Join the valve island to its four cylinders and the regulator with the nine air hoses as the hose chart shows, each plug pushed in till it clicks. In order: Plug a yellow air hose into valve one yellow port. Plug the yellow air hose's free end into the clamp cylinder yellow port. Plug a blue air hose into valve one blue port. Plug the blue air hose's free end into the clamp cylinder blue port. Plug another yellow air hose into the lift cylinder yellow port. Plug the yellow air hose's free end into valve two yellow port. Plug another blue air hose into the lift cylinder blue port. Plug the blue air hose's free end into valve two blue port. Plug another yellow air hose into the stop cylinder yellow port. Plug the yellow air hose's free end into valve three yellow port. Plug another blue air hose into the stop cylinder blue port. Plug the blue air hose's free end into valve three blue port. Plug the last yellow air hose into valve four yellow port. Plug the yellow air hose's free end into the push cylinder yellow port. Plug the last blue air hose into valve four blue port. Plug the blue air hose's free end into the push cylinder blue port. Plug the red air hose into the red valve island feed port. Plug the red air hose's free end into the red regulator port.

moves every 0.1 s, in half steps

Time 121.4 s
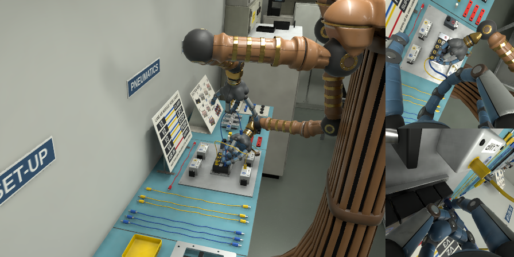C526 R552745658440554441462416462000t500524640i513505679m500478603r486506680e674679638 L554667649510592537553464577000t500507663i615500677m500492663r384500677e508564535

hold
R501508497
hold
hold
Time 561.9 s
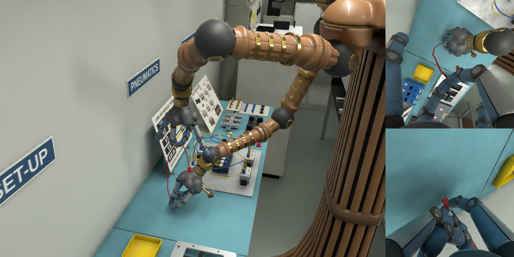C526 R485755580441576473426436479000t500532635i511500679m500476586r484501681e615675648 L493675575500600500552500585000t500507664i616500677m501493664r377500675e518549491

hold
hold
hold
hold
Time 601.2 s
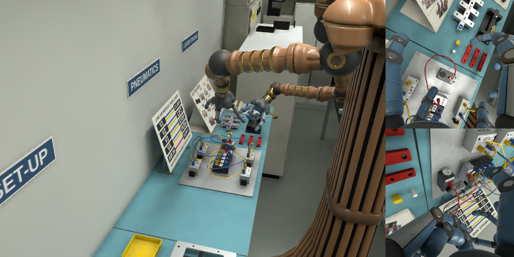C526 R588723737434563459444423470000t500532634i602500679m500475585r398500679e706657693 L551702724513586549548452573151t500616676i616500677m500446679r377500675e532594597

R560432529500496500500 L501394497
R555426517503492501500 L501394494
R549422507504492500500 L501396483
R546418498503490498500e537460517 L501404467497500499500
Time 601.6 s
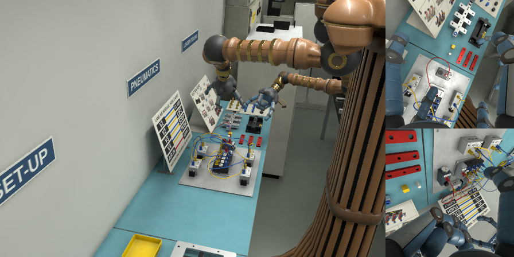C526 R600708742436564458445424467000t500532634i602500679m500475585r398500679e715650694 L551680723513587548548452573151t500616676i616500677m500446679r377500675e526579593

R539422495503490498500e532460520 L500430439494498499500
R535432495503490501500e527466516 L499458411493498500500
R528446492503492501500 L498478398490498499500
R520458495502494499500 L498484395490496499500
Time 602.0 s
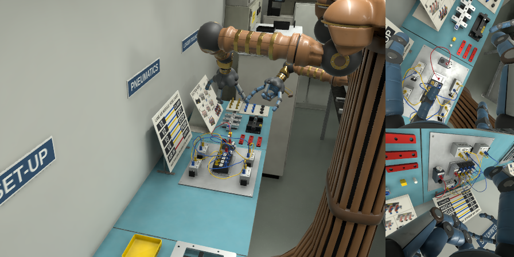C526 R608693741439567456446425461000t500532634i602500679m500475585r398500679e723642696 L550669706512589545547455576151t500616676i616500677m500446679r377500675e519566581

R512476497 L500488394490496499500
R505492497 L498488395490498499500
L498488402490498499500
R501498497 L499488411490498499500
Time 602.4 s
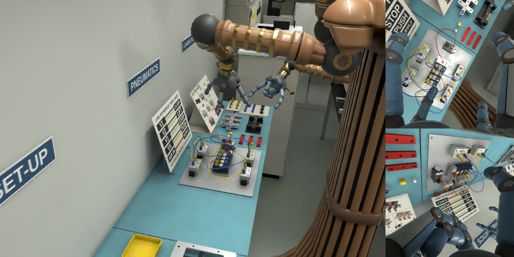C526 R609690741441567455446426460000t500532634i602500679m500475585r398500679e724641697 L549667684510591540545460580151t500616676i616500677m500446679r377500675e514557566

L500490427493498500500e493472462
L501494445494498499500
L502496468
hold
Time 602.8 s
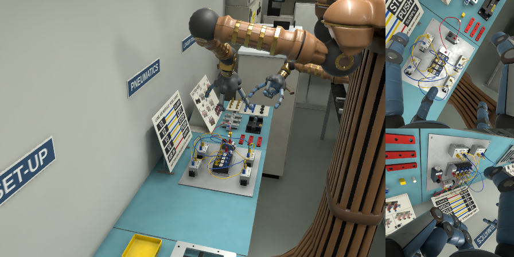C526 R609690741441567455447426460000t500532634i602500679m500475585r398500679e724641697 L549665672510592537544463582151t500616676i616500677m500446679r377500675e513552558

hold
hold
hold
hold
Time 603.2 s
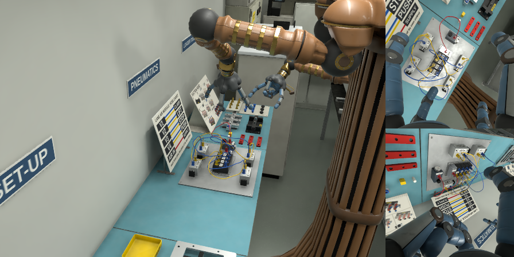C526 R609690741441567455447426460000t500532634i602500679m500475585r398500679e724641697 L549665673510593536544463582151t500616676i616500677m500446679r377500675e513552558

hold
hold
hold
hold
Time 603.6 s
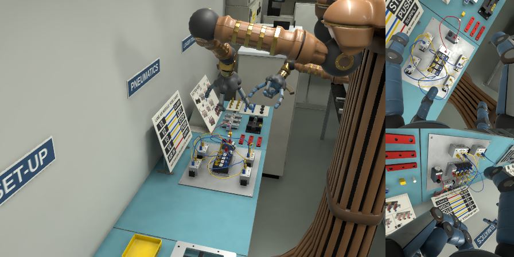C526 R609690741441567455446426460000t500532634i602500679m500475585r398500679e724641697 L549665672510593536544463582151t500616676i616500677m500446679r377500675e513552558

hold
hold
hold
hold
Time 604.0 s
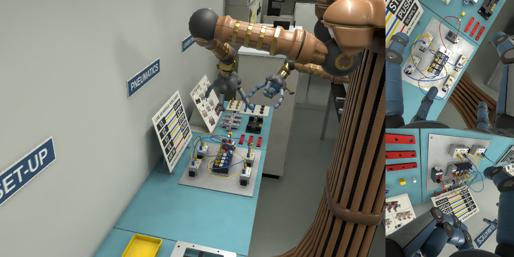C526 R609690741441567455447426460000t500532634i602500679m500475585r398500679e724641697 L549665672510593536544463582151t500616676i616500677m500446679r377500675e513552558

done
